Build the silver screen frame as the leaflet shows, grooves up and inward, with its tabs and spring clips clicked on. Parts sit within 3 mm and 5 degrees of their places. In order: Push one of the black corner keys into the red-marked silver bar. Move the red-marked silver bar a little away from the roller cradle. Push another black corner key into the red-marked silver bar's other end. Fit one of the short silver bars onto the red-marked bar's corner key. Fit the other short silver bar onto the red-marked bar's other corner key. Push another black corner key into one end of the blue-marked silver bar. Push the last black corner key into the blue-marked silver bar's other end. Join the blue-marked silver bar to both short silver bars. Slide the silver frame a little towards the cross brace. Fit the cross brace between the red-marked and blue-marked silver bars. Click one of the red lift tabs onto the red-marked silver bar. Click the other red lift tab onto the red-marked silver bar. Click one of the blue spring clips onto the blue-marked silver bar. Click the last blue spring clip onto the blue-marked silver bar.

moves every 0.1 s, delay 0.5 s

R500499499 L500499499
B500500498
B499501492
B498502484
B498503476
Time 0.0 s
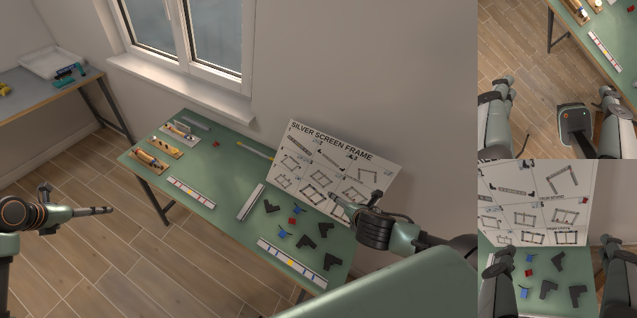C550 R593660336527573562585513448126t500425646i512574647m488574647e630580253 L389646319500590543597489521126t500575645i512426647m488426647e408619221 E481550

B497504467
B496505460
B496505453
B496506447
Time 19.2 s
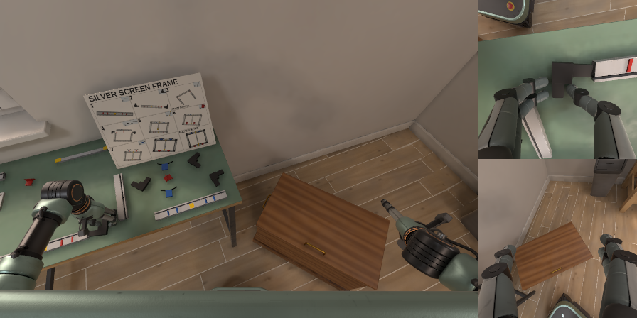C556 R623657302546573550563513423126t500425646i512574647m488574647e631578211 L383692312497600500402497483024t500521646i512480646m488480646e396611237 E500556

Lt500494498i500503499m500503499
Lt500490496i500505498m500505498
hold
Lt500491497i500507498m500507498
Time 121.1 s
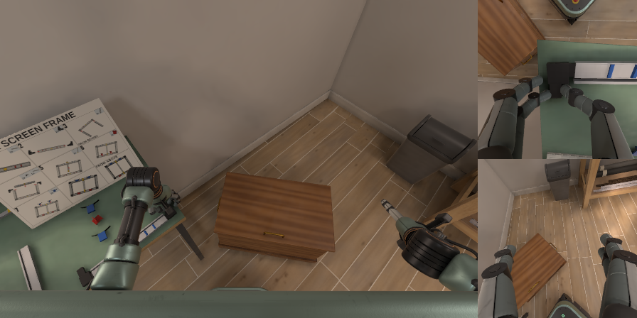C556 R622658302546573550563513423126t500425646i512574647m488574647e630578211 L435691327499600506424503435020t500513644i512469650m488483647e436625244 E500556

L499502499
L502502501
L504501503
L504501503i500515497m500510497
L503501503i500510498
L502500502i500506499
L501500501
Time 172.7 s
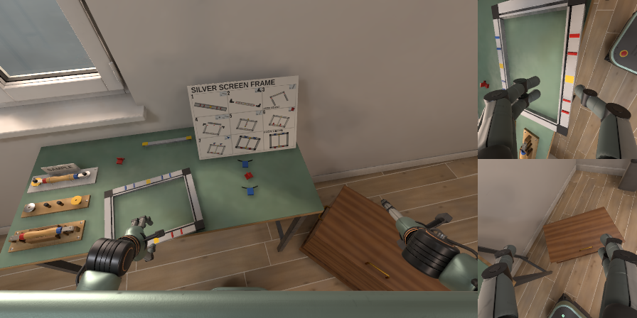C556 R623657302546573550563513423126t500425646i512574647m488574647e631578212 L431677297495590543532543415054t500536646i512465647m488466646e427613194 E500556

L500509504483500497500
L500506501491500499500
L500504499497500500500
L499503498
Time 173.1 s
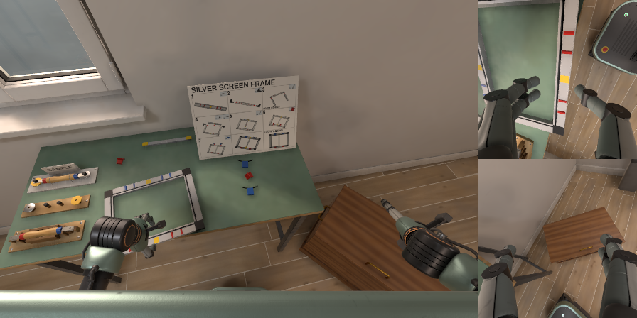C556 R623657302546573550563513423126t500425646i512574647m488574647e631578212 L431680299498599515533514407054t500536646i512465647m488466646e426621211 E500556

L499502499
L499501499
hold
hold
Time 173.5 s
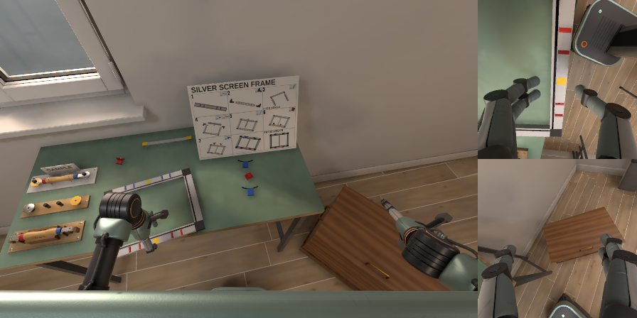C556 R623657302546573550563513423126t500425646i512574647m488574647e631578211 L431684299500600498533498406054t500536646i512465647m488466646e428623221 E500556

hold
L500504498t500496500i500504500m500504500
L500508498t500495500i500505500m500505500
L500512498t500495500
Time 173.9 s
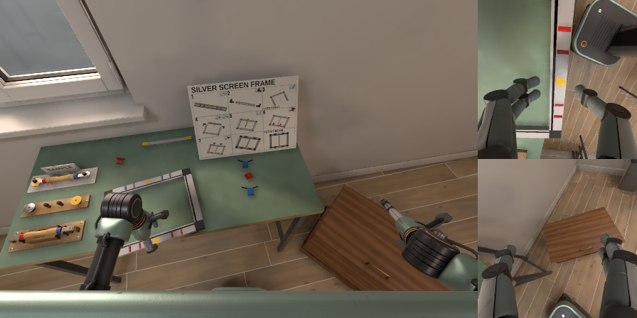C556 R623657302546573550563513423126t500425646i512574647m488574647e631578212 L431684299500600498533498406054t500536646i512465647m488466646e428623221 E500556

L499513499t500495500i500505500m500505500
L499512499t500495500i500505500m500505500
L499509500t500495500i500505500m500505500
Lt500494500i500505500m500505500
L500501500t500495500i500505500m500505500
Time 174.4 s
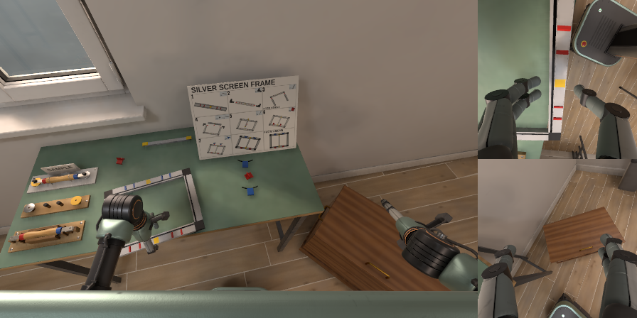C556 R623657302546573550563513423126t500425646i512574647m488574647e631578212 L431686299501600498533498406049t500534646i512468647m488468647e428623221 E500556

Lt500495500i500505500m500505500
Lt500499500i500505500m500505500
Li500505500m500505500
Lt500498499i500501500m500501500
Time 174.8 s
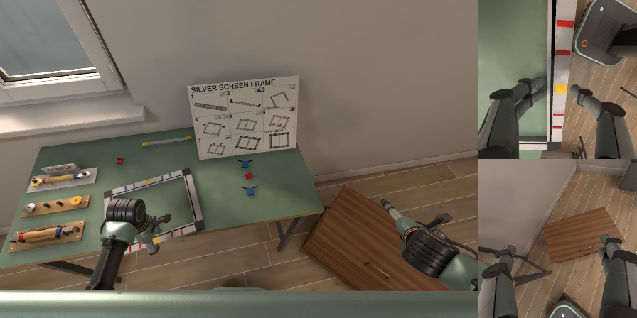C556 R623657302546573550563513423126t500425646i512574647m488574647e631578211 L431692299500600498533498406036t500527646i512474646m488474646e429624221 E500556

Lt500491498i500503499m500504499
Lt500485495i500507497m500507497
Lt500482494i500510497m500511497
Lt500484494i500511496m500511496
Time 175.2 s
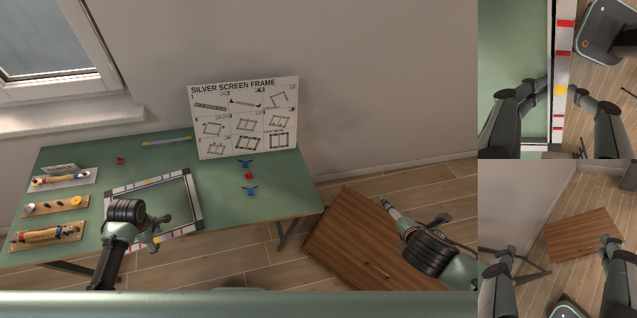C556 R623658302546573550563513423126t500425646i512574647m488574647e631578212 L431692299500600499533499406029t500524646i512478647m488478647e429624221 E500556

Li500512496m500512496
hold
L499499499
L499499500
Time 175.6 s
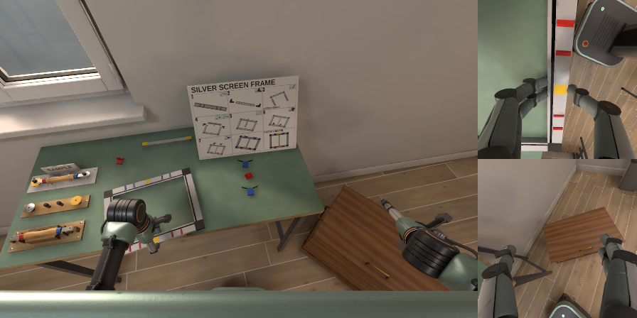C556 R623657302546573550563513423126t500425646i512574647m488574647e631578212 L431692299500600499533499406027t500522646i512478646m488479647e429624221 E500556

L498499503
L497499506
L497499508
L496499509
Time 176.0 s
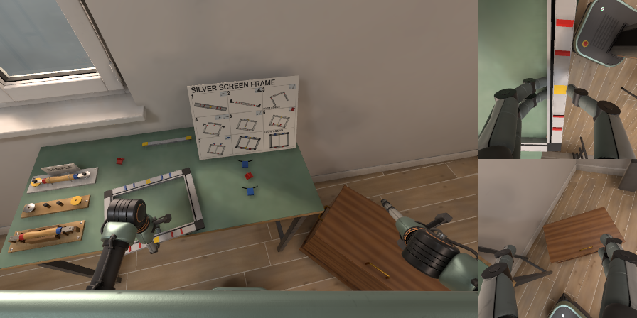C556 R623657302546573550563513423126t500425646i512574647m488574647e631578211 L431692299500600499533499406026t500521645i512479646m488479646e429624221 E500556

L495499510
L495499511
L495499511
L496499511
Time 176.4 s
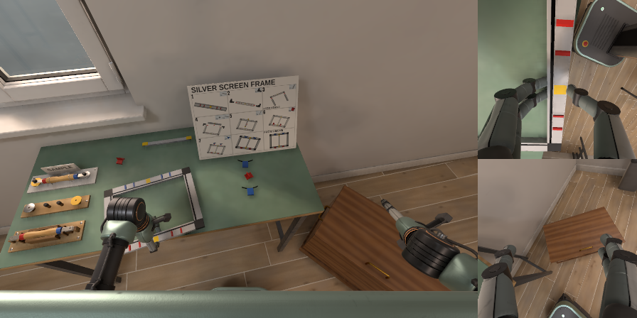C556 R623657302546573550563513423126t500425646i512574647m488574647e631578212 L431692300500600498533498406026t500521645i512479646m488479646e429624223 E500556

L496499511
L496499510
L496499508
L497500507
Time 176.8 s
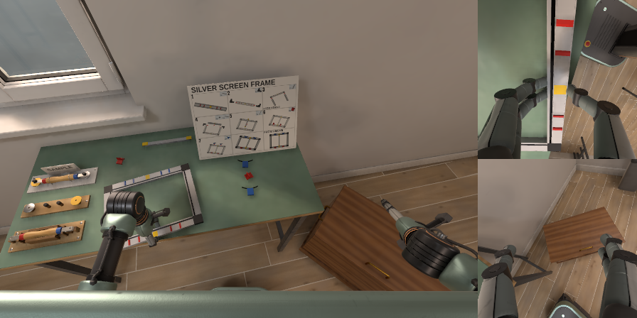C556 R623657302546573550563513423126t500425646i512574647m488574647e631578211 L429692305500600498533498406026t500521645i512479646m488479646e428624228 E500556

L498500505
L499500502
L499500501
L499500500
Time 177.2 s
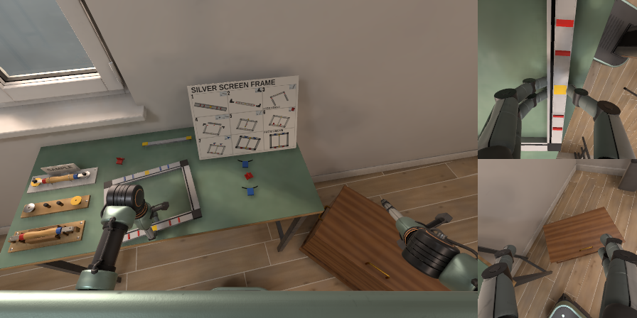C556 R623657302546573550563513423126t500425646i512574647m488574647e631578211 L427691310500600498533498406026t500521645i512479646m488479646e427624232 E500556

hold
hold
hold
hold
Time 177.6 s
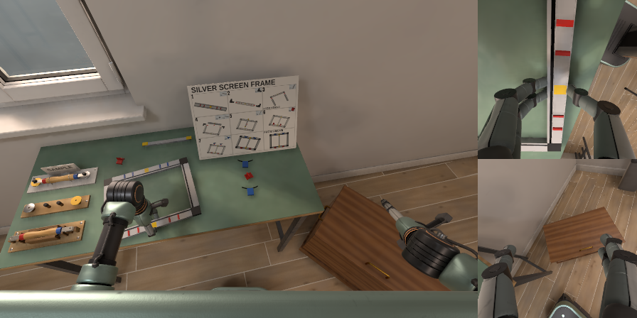C556 R623657302546573550563513423126t500425646i512574647m488574647e631578212 L427692312500600498533498406026t500522645i512479646m488479646e427624234 E500556

Lt500492498i500506499m500506499
Lt500501500i500501500m500501500
L499499499t500501500i500498500m500498500
L499498499t500502500i500497500m500497500
L499494500t500503500i500496500m500496500
L500489500501500500500t500506500i500495500m500495500
L500479505506500500500
L499471510512500501500
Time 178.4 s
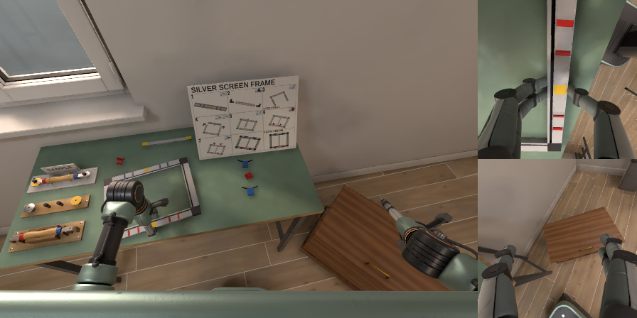C556 R623657302546573550563513423126t500425646i512574647m488574647e631578212 L427692312500600499533498406028t500523646i512478646m488479646e427624234 E500556

L499469517519500502500
L500472521524500503500m500499500
L500475523526500503500
L500479522525500503500
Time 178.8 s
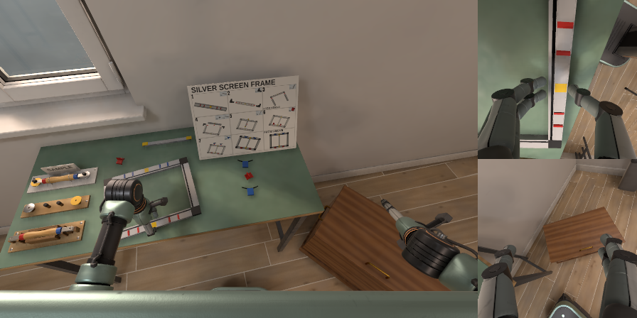C556 R623657302546573550563513423126t500425646i512574647m488574647e631578211 L427689312500600499533499406035t500526646i512475646m488475646e426624233 E500556

L500486514516500502500
L500494506508500501500
L499498502
hold
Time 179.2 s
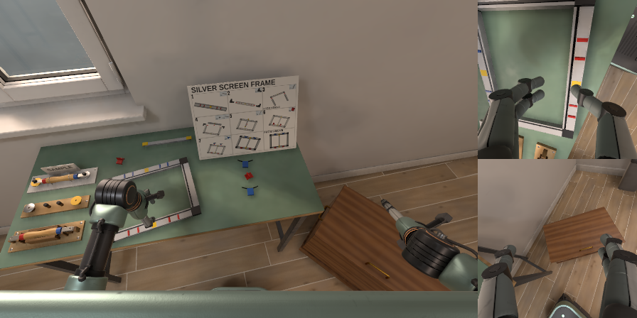C556 R623657302546573550563513423126t500425646i512574647m488574647e631578211 L427676321497595530533529410041t500530646i512472646m488472646e424623224 E500556

hold
hold
Lt500502501i500497501m500498501
Lt500513503i500486503m500487503
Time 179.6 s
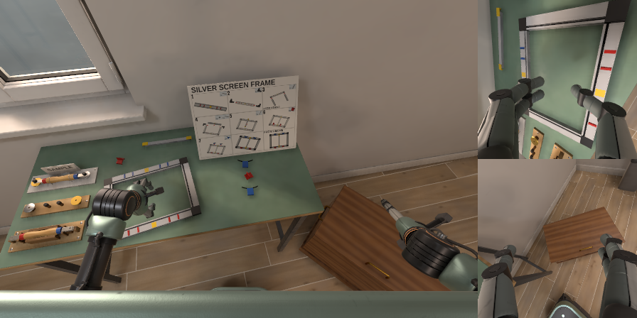C556 R623657302546573550563513423126t500425646i512574647m488574647e631578212 L427671327494587549532548418041t500530646i512472646m488472646e424622220 E500556

Lt500526503i500473503m500473503
Lt500537500i500461500m500461500
Lt500534497i500470498
Li500478496m500478496
Lt500511497
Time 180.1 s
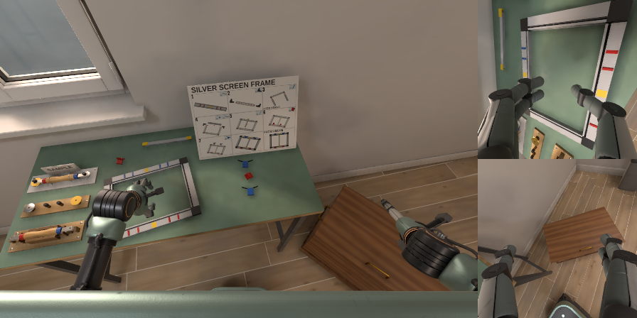C556 R623657302546573550563513423126t500425646i512574647m488574647e631578212 L427670327494587549532548418047t500533647i512468648m488469648e424622220 E500556

hold
Li500498500
Lm500499500 B503500502
B513501506
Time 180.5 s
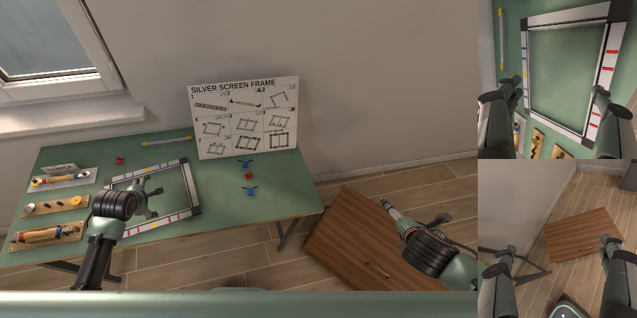C556 R623657302546573550563513423126t500425646i512574647m488574647e631578211 L427671327494587549532548418123t500572647i512431648m488431648e424622220 E500556

B527503513
Lt500499500 B541504520
B551505524
B559506528
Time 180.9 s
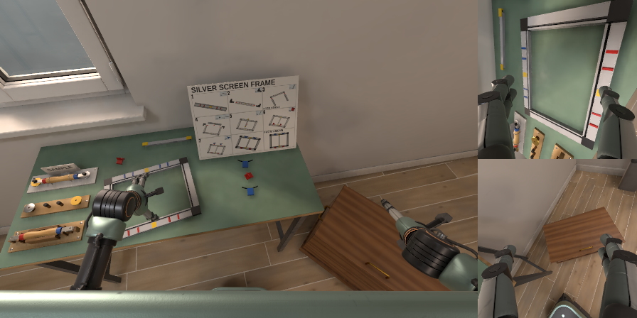C556 R623657302546573550563513423126t500425646i512574647m488574647e631578211 L427670327494587549532548418126t500575645i512426646m488427646e424622220 E500556

B561506530
B558506529
B555506527
B545505522
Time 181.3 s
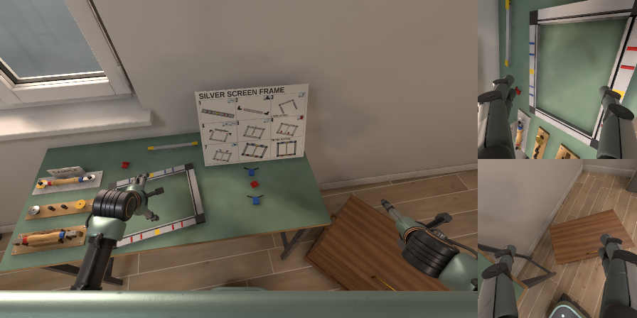C556 R623657303546573551563513424126t500425646i512574647m488574647e630579213 L426670328494587549532548418126t500575645i512426647m488426646e424623222 E500556

B534504517
L500498496 B522502511
hold
hold
